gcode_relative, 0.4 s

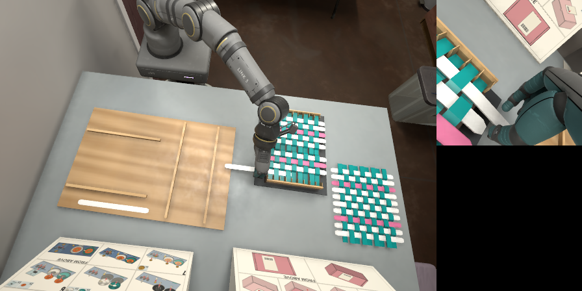R 553 399 40, 1 0 -100, 100 -4 1, 13, tips 12 22 105, 13 57 106, 6 37 62. Base. Camera 717 257 690, -33 1 -94, -10 99 5

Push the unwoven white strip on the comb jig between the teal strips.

G91 G1 X-2.1 Y-59.9 Z1.6 A0.0 B0.0 C0.0 S13.3
